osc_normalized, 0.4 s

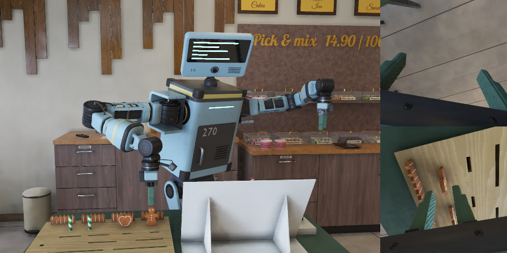R 239 -495 926, 0 0 -100, 83 -55 0, 28. L 415 431 1151, 0 -1 -100, -35 94 0, 110. Base. Camera 1323 -1241 1367, -75 65 -12, 66 76 0

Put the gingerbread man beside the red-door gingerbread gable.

[-0.002, 0.000, -0.116, 0.000, 0.000, 0.000, 0.50, 0.000, 0.000, 0.000, 0.000, 0.000, 0.000, -1.00, 0.000, 0.000, 0.000]
